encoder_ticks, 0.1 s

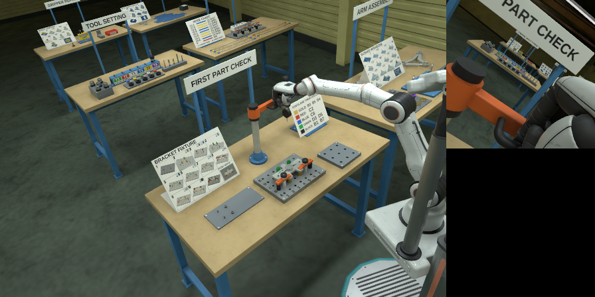R joints -24 24 74 -13 25 2, 803 348 319, 37 15 -92, 85 33 40, 0, tips 30 63 114, 25 70 177, 9 62 105, -14 57 94, -32 55 85. Torso joints 475. Base. Camera -709 918 1211, 81 -13 -57, -25 -96 -14
1772,2322,2888,1903,2330,2068,0,30,63,114,25,70,177,9,62,105,-14,57,94,-32,55,85,475,0,0,2048

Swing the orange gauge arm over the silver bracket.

1746,2289,2932,1733,2341,2257,0,30,63,115,25,68,177,9,62,105,-14,57,94,-31,55,85,475,0,0,2048
